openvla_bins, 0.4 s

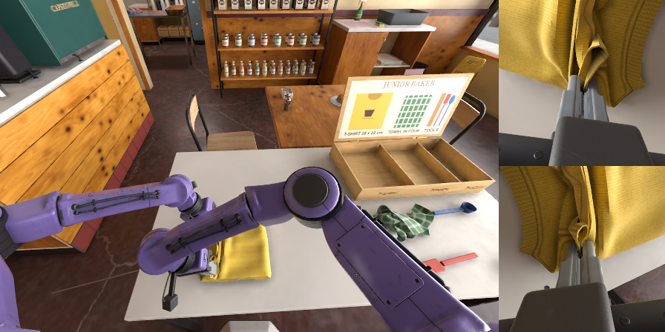R -112 302 562, 39 59 71, 92 -30 -25, 4. L -119 204 658, 39 66 64, -92 31 23, 5. Base. Head 0 46. Camera 653, 0 -70 -72

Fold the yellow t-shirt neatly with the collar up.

128 129 129 127 129 128 0 127 129 128 128 130 128 19 128 128 128 128 128
